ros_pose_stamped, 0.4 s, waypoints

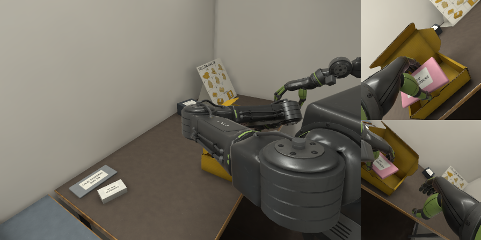R 424 -326 1014, 18 10 -98, 85 48 20, 55, tips 15 12 124, 21 81 125, 3 82 126, -13 82 121, -27 84 109. L 432 -105 933, 25 6 -97, -95 -18 -25, 82, tips 15 3 125, 21 -95 126, 4 -95 125, -13 -94 122, -28 -93 108. Base. Camera -73 454 1396, 78 -43 -46, -50 -86 -4
right_pose: {position: {x: 0.4245, y: -0.3263, z: 1.0141}, orientation: {x: 0.500, y: 0.860, z: 0.088, w: 0.051}}
right_gripper: {position: 0.0547}
right_thumb: {thumb_x: 0.0149, thumb_y: 0.0118, thumb_z: 0.1241}
right_index: {index_x: 0.0206, index_y: 0.0812, index_z: 0.1252}
right_middle: {middle_x: 0.0035, middle_y: 0.0818, middle_z: 0.1256}
right_ring: {ring_x: -0.0127, ring_y: 0.0822, ring_z: 0.1214}
right_little: {little_x: -0.0275, little_y: 0.0844, little_z: 0.1089}
left_pose: {position: {x: 0.4322, y: -0.1052, z: 0.9327}, orientation: {x: -0.764, y: 0.633, z: -0.077, w: 0.101}}
left_gripper: {position: 0.0821}
left_thumb: {thumb_x: 0.0151, thumb_y: 0.0025, thumb_z: 0.1255}
left_index: {index_x: 0.0212, index_y: -0.0946, index_z: 0.1259}
left_middle: {middle_x: 0.0037, middle_y: -0.0946, middle_z: 0.1251}
left_ring: {ring_x: -0.0125, ring_y: -0.0944, ring_z: 0.1216}
left_little: {little_x: -0.0278, little_y: -0.0928, little_z: 0.1080}
base: {forward: 0.0000, left: 0.0000, turn_left: 0.000}

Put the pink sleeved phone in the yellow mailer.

right_pose: {position: {x: 0.4244, y: -0.3260, z: 1.0144}, orientation: {x: 0.500, y: 0.860, z: 0.089, w: 0.051}}
right_gripper: {position: 0.0549}
right_thumb: {thumb_x: 0.0154, thumb_y: 0.0109, thumb_z: 0.1240}
right_index: {index_x: 0.0206, index_y: 0.0813, index_z: 0.1253}
right_middle: {middle_x: 0.0034, middle_y: 0.0817, middle_z: 0.1256}
right_ring: {ring_x: -0.0127, ring_y: 0.0823, ring_z: 0.1214}
right_little: {little_x: -0.0274, little_y: 0.0844, little_z: 0.1088}
left_pose: {position: {x: 0.4669, y: -0.1111, z: 0.8978}, orientation: {x: -0.815, y: 0.575, z: -0.045, w: 0.064}}
left_gripper: {position: 0.0671}
left_thumb: {thumb_x: 0.0146, thumb_y: -0.0120, thumb_z: 0.1272}
left_index: {index_x: 0.0215, index_y: -0.0868, index_z: 0.1268}
left_middle: {middle_x: 0.0037, middle_y: -0.0896, middle_z: 0.1250}
left_ring: {ring_x: -0.0124, ring_y: -0.0910, ring_z: 0.1223}
left_little: {little_x: -0.0278, little_y: -0.0928, little_z: 0.1081}
base: {forward: -0.0001, left: 0.0000, turn_left: 0.000}
